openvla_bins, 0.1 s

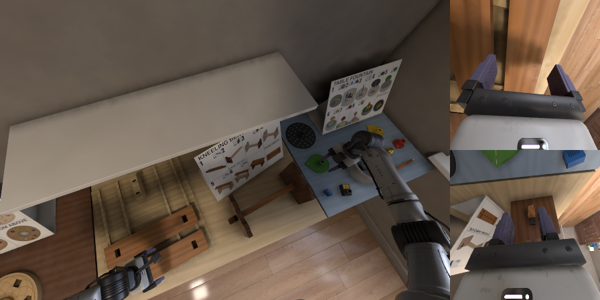R 451 60 771, -35 52 78, 45 82 -35, 45. L -270 441 674, 31 24 92, 45 82 -36, 94. Base. Head -5 66. Camera 890, 0 -41 -91

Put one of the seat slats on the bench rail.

128 128 128 128 128 128 122 127 129 128 128 128 128 255 128 128 128 128 128
